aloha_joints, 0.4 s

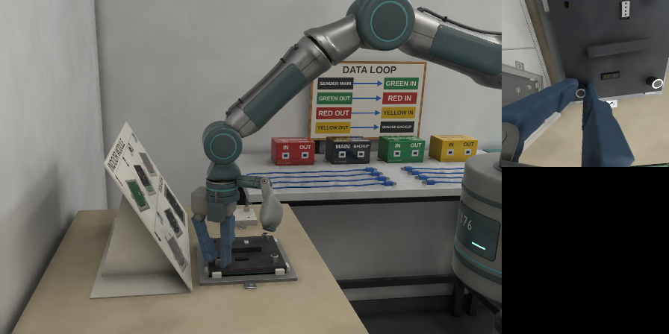R joints 1 66 68 0 47 -65, 718 -13 37, -1 1 -100, -90 44 1, 14. Torso joints 258. Base. Camera 822 932 498, -16 -95 -27, -99 16 2
[0.021, 1.144, 1.183, 0.007, 0.817, -1.142, 0.16, 0.258, 0.000, 0.000, 0.000]

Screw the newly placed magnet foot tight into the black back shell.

[0.017, 1.147, 1.187, 0.003, 0.804, -0.982, 0.05, 0.258, 0.000, 0.000, 0.000]
